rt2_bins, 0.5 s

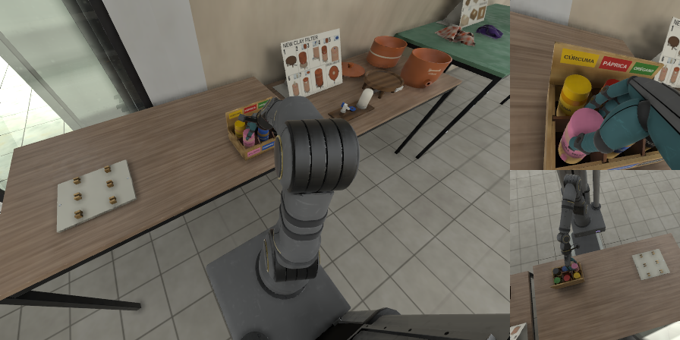R 487 -137 98, 21 33 -92, 82 -57 -2, 33, tips 15 15 107, 22 60 106, 4 61 106. Base. Camera 4 121 595, 52 -30 -80, -50 -86 0

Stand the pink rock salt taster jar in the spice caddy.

0 128 128 126 128 128 128 140 127 100 135 130 143 131 128 141 132 128 128 128
